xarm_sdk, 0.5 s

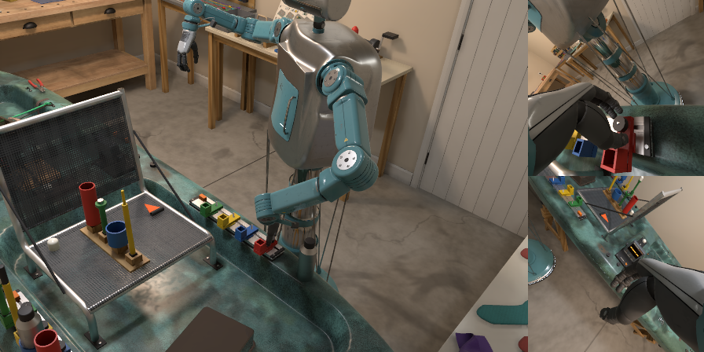R 362 -459 308, -23 -20 -95, 73 61 -31, 44, tips 15 17 125, 23 76 125, 7 76 126. L 237 320 29, 0 0 -100, 39 92 0, 36, tips 9 -19 124, 24 -70 125, 6 -70 125. Base. Camera 661 1452 1066, -27 -79 -55, -96 28 6
right.set_servo_cartesian([362.3, -459.2, 307.8, -162.2, 0.0, 130.1])
right.set_gripper_position(387)
right.move_thumb(15.1, 17.4, 124.5)
right.move_index(23.4, 76.1, 125.2)
right.move_middle(6.7, 76.2, 125.6)
left.set_servo_cartesian([237.2, 320.3, 29.4, 179.9, -0.3, 157.3])
left.set_gripper_position(316)
left.move_thumb(8.8, -18.9, 123.8)
left.move_index(24.0, -69.6, 125.1)
left.move_middle(6.4, -69.6, 125.3)
base.move(0.0, 0.0, 0.0)

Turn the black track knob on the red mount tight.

right.set_servo_cartesian([362.8, -459.1, 307.8, -162.1, 0.1, 130.1])
right.set_gripper_position(386)
right.move_thumb(15.2, 17.4, 124.5)
right.move_index(23.4, 76.3, 125.2)
right.move_middle(6.7, 75.9, 125.6)
left.set_servo_cartesian([238.7, 321.5, 29.4, 180.2, -0.4, 174.6])
left.set_gripper_position(152)
left.move_thumb(15.1, -30.9, 124.7)
left.move_index(24.0, -60.4, 125.7)
left.move_middle(6.4, -64.9, 125.6)
base.move(0.1, -0.1, 0.0)
